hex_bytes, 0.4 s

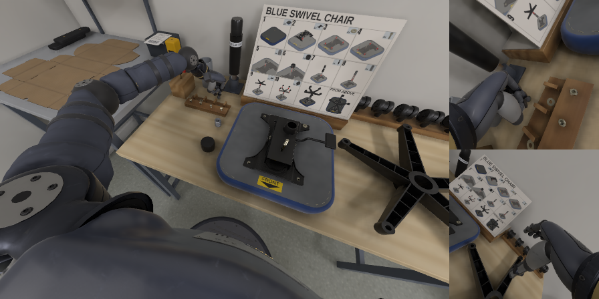R 525 195 222, 1 94 35, 2 -35 94, 94, tips 15 -8 124, 21 101 125, 4 101 125, -13 102 122, -27 99 105. L -29 458 607, 2 100 1, -84 3 -54, 0, tips 21 -44 80, 18 -45 124, 6 -44 74, -10 -40 66, -22 -39 60. Base. Head 21 57. Camera 471, 0 84 55, 100 0 0

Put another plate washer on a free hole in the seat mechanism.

80080080080080080005480080080080080080080080080080080080080080080082F6E180A800800800FFF800800800800800800800800800800800800800800800800800800800800
